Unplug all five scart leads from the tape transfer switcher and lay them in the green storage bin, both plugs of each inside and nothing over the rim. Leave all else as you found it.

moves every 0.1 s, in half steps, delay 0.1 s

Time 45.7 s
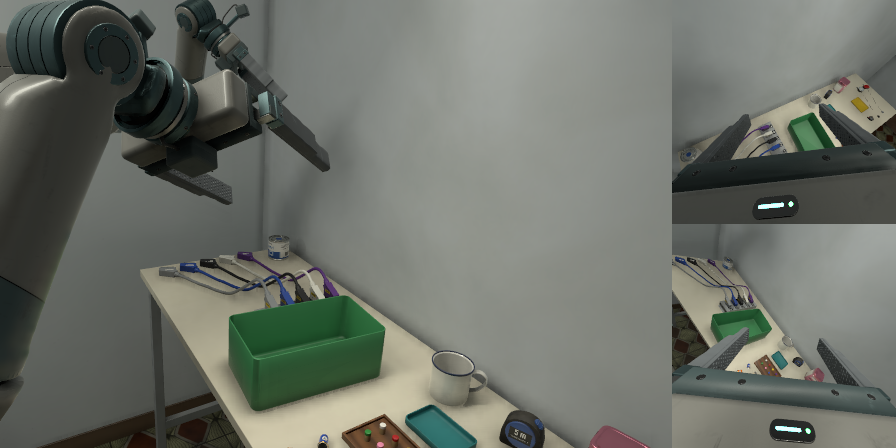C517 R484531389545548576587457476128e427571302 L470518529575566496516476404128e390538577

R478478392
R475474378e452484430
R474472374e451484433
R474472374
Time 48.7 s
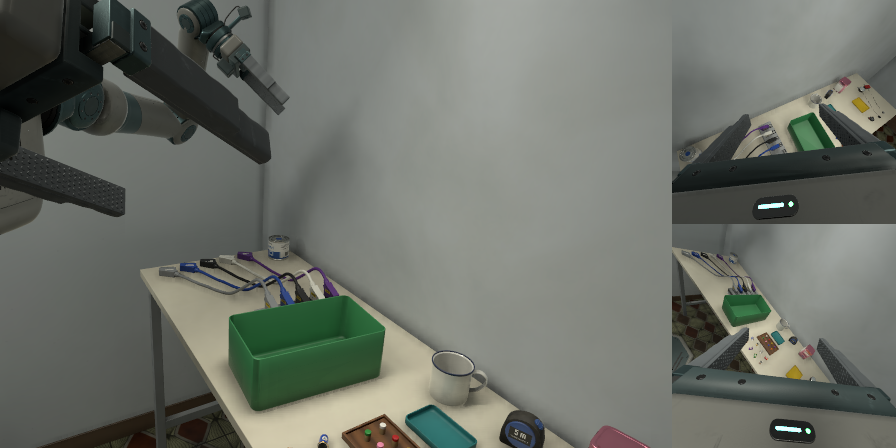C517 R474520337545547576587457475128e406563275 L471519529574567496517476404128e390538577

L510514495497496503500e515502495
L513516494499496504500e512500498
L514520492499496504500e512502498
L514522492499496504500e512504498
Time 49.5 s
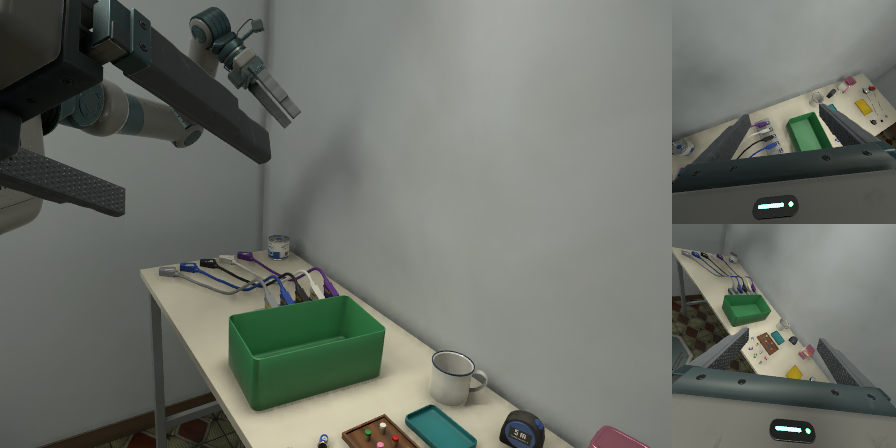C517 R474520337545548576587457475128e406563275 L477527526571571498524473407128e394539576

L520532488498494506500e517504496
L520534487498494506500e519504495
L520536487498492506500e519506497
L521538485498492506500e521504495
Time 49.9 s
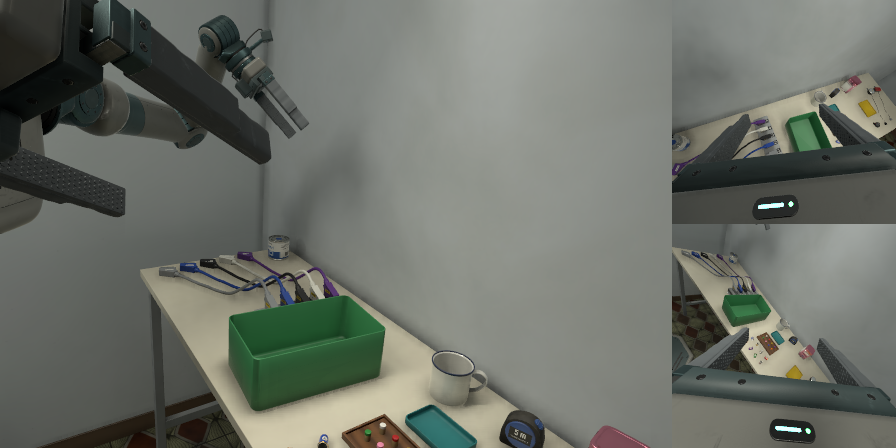C517 R474520337545548576587457475128e406563275 L482534524568573500529473408128e398540575

L521538485498492506500e521506495
L522540483499492504500e519504495
L520542482500492504500e522504494
L521544480500492504500e524502492
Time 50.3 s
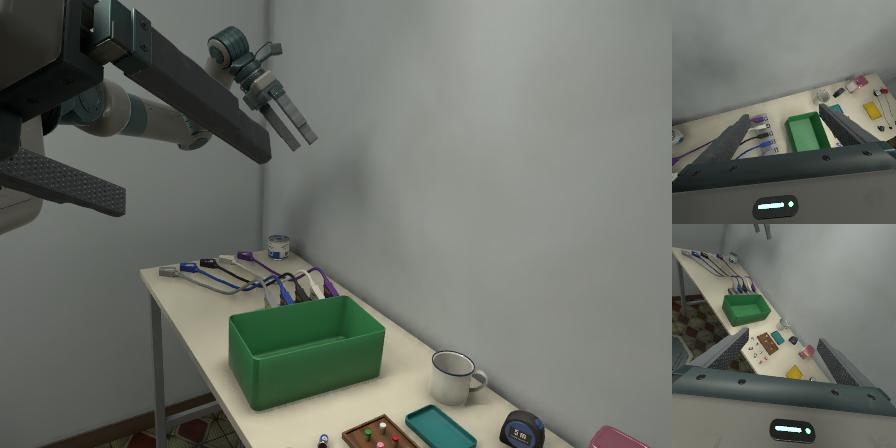C517 R474520337545548576587457475128e406563275 L486541521566575503535474410128e401541574

L519544479500492504500e524502492
L519546479500492504500e524502492
L517546479500494504500e525502491
L516548481500494504500e523502492
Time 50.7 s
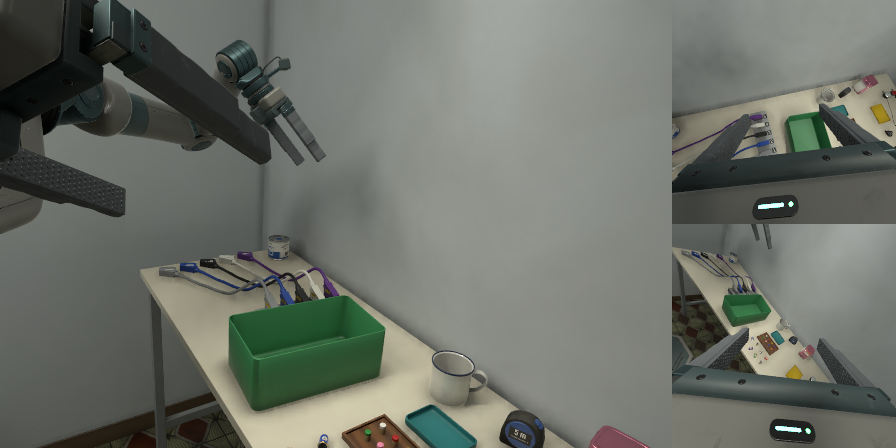C517 R474520337545548576587457475128e406563275 L490550518563577507540475412128e406541573

L516548481500492504500e524500492
L514548480503492503500e527500491
L514548480503492503500e527500491
L512550481506494502500e525500491
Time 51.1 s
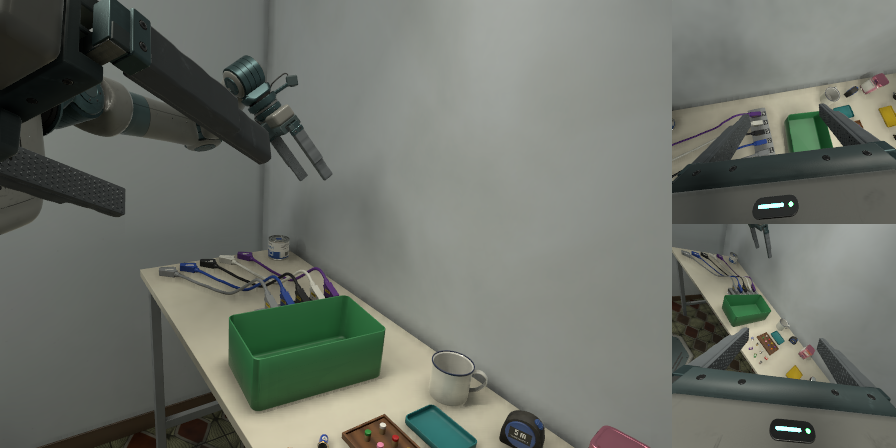C517 R474520337545548576587457475128e406563275 L493559514560579511545478414128e410541571

L509550482506494502500e525500491
L507550481506494502500e524500492
L507548483504494501500e523498492
L506548485504494500500e524498488
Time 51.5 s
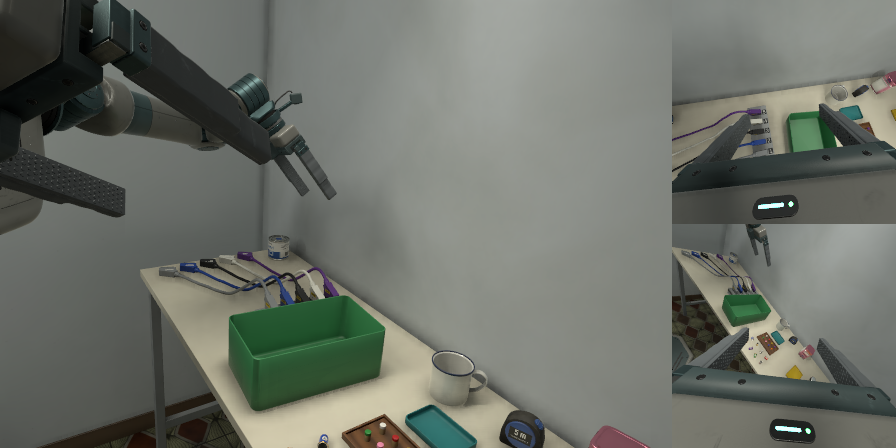C517 R474520337545548576587457475128e406563275 L495567512559579516548481415128e413541570

L503548486506494500500e526496489
L501548487507494498500e523496492
L500546489507494498500e523494492
L499546491507496498500e521496491
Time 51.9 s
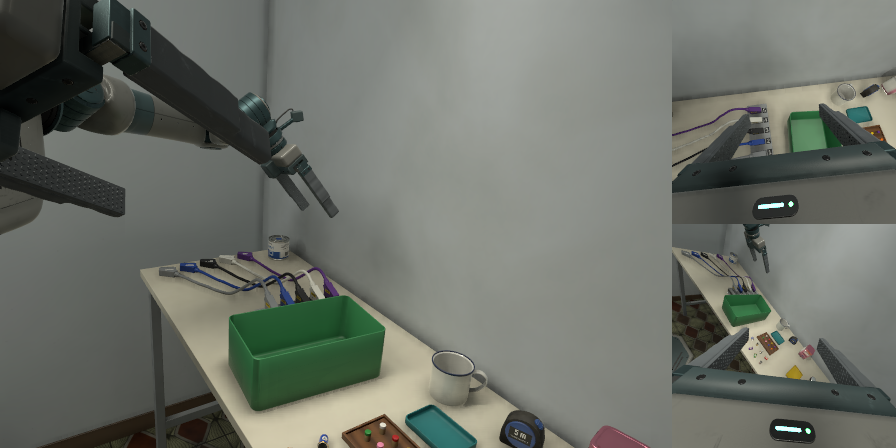C517 R474520337545548576587457475128e406563275 L496577509558578522552485416128e418540568

L497544492507496498500e523490490
L495544496507496498500e521492491
L494542498507496498500e520490493
L494542500507496498500e520488493
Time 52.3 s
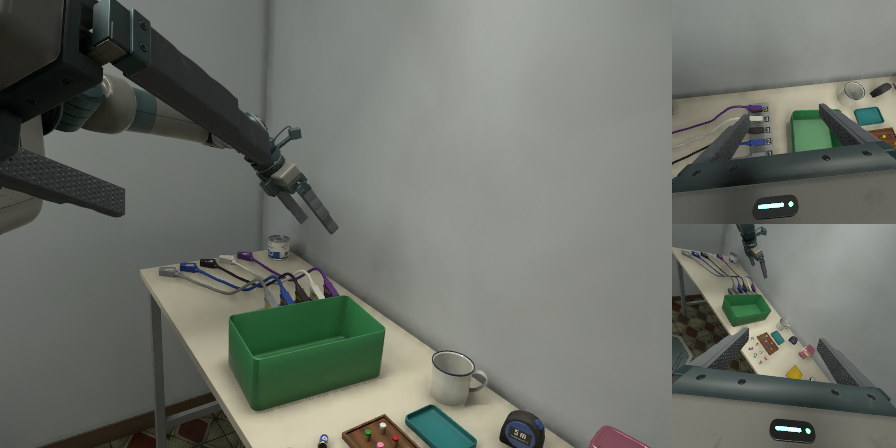C517 R474520337545547576587457475128e406563275 L496584509558577527554488417128e420538567

L492540503508496497500e518490492
L490538505508498497500e516488493
L489536506508498497500e515488495
L488534508508498497500e515488495
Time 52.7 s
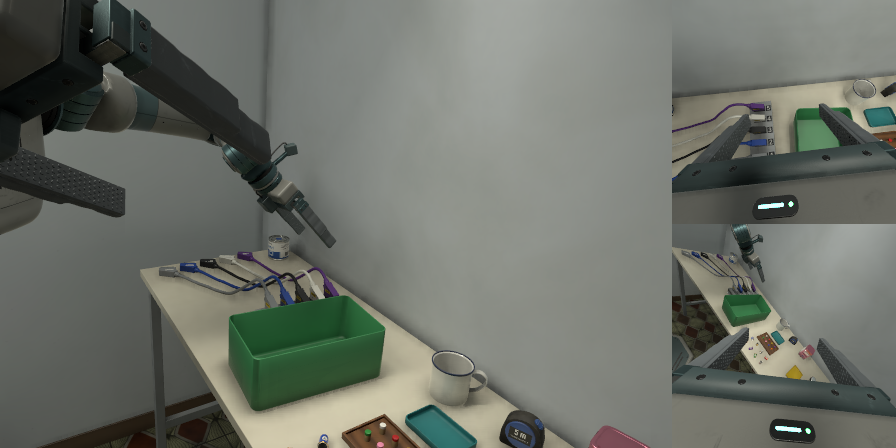C517 R474520337545547576587457475128e406563275 L495593509559574532556491417128e424536566

L487532512508498497500e513488494
L486530514508498497500e513486494
L484528513508498497500e512488496
L483528515508498497500e512488496
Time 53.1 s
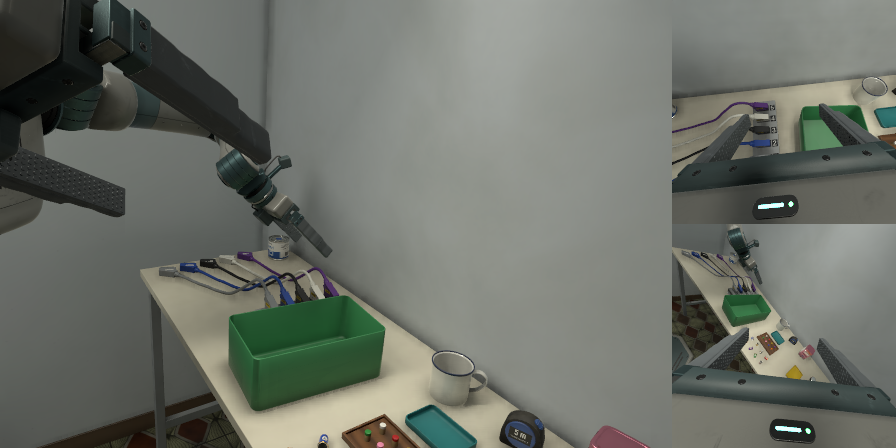C517 R474520337545547576587457475128e406563275 L493598511560571536557493418128e425534566

L483526515506500496500e510484495
L484524518506500496500e508486497
L484522519506500496500e508486497
L483520521506500496500e508484497
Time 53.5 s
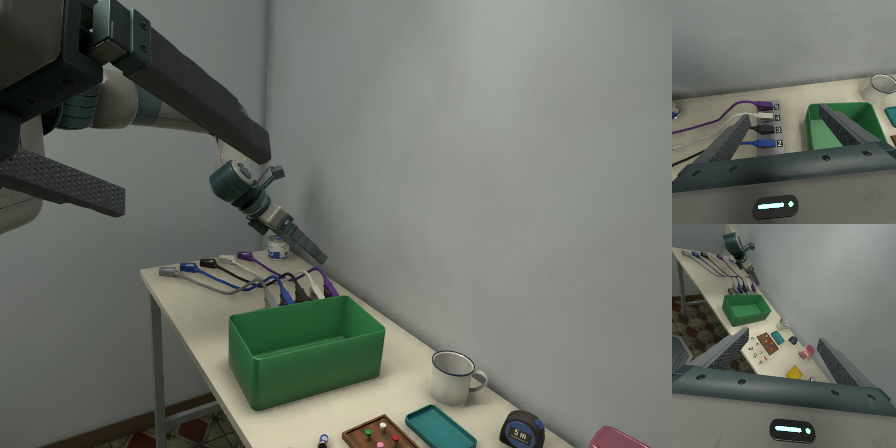C517 R474520337545547576587457475128e406563275 L491603514562568539557495418128e427531566

L481518521505500498500e505486498
L481518521505500498500e504486500
L481516521505500498500e505488498
L483514521505500498500e509486495
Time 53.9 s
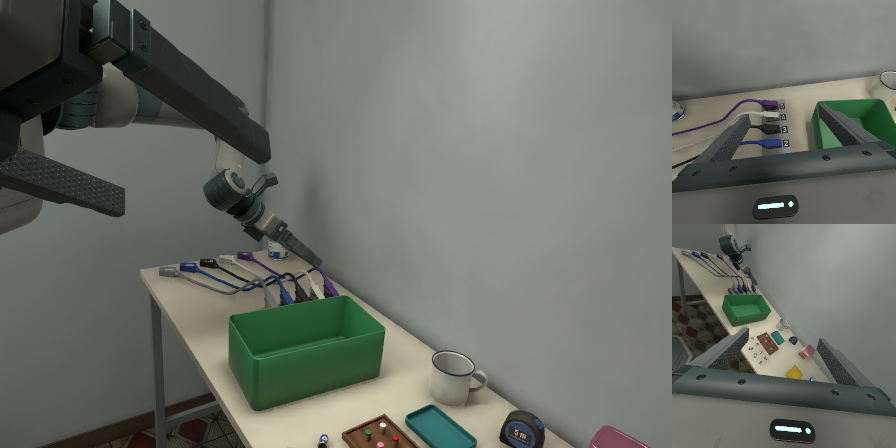C517 R474520337545547576587457475128e406563275 L488607518564565541557497418128e427528566

L484512519505500498500e509488495
L484512519505500498500e504490500
L484512519e506488496
L484510519503498497500e504490500
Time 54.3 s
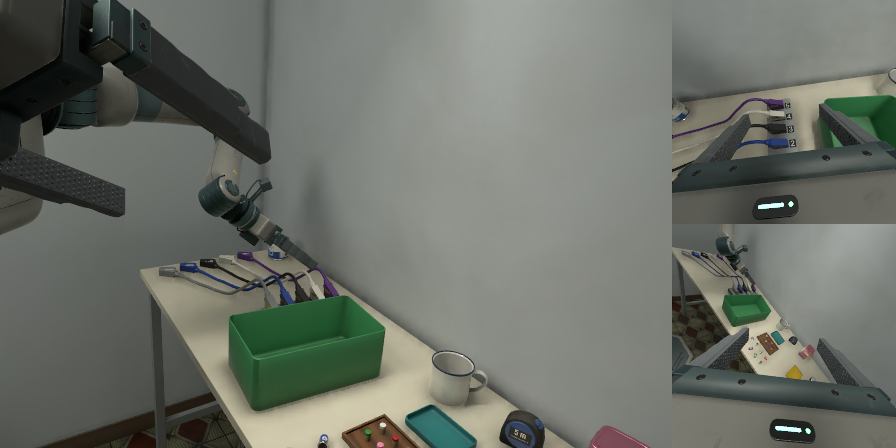C517 R474520337545547576587457475128e406563275 L485609522565563543556499417128e427526566

L484508518e506492496
L485506516503500497500e505492498
L486506514e503492499
L488504515503500499500e503492499
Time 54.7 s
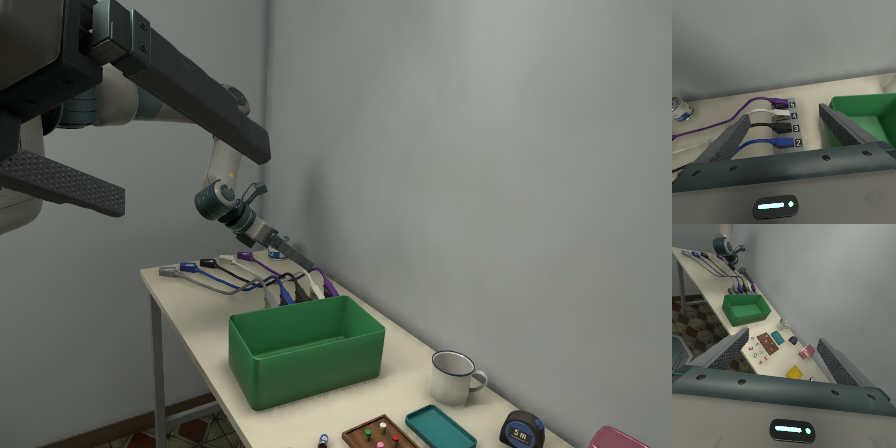C517 R474520337545547576587457475128e406563275 L483611525565561544556499417128e427524566

L489504513e503494497
L489502511503500499500e502494501
L490502509e502494501
L493502508e503496499
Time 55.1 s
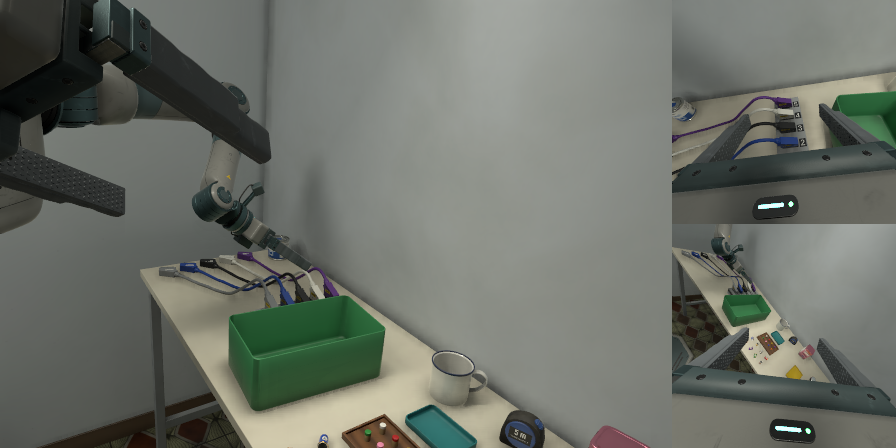C517 R474520337545547576587457475128e406563275 L481612527566561545556500417128e427523566

L493500506e504498495
L494500504e505494498
Le503500497
L497498501
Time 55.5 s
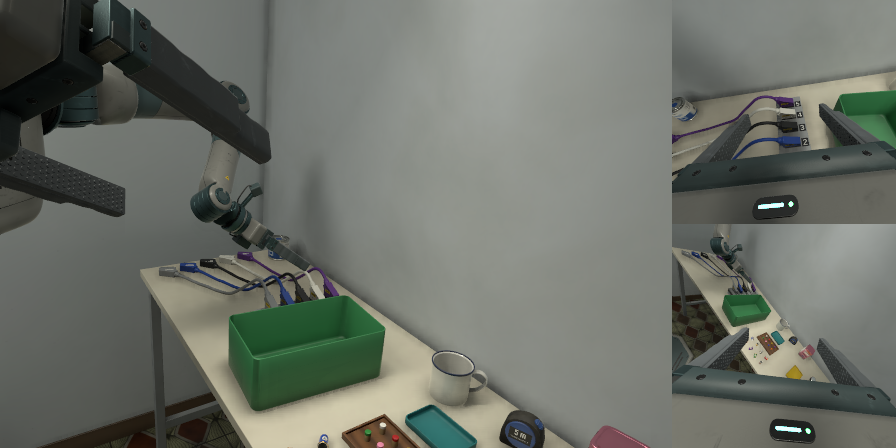C517 R474520337545547576587457475128e406563275 L481612528566561545557500417128e427523566

hold
hold
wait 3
L496496499
hold
